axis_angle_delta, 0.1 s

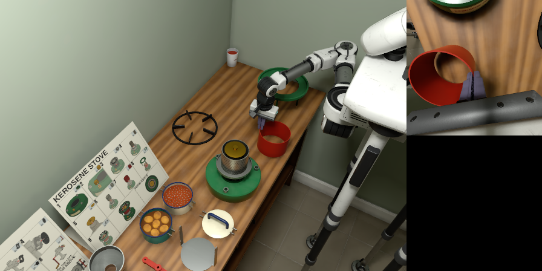R 539 -49 913, 0 0 -100, 100 7 0, 2. Base. Camera 179 1006 2042, 36 -57 -74, -85 -53 -1

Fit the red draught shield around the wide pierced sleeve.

position: 0.0 0.1 4.0; rotation: -0.27 0.96 0.10 0.2; gripper: 0.0
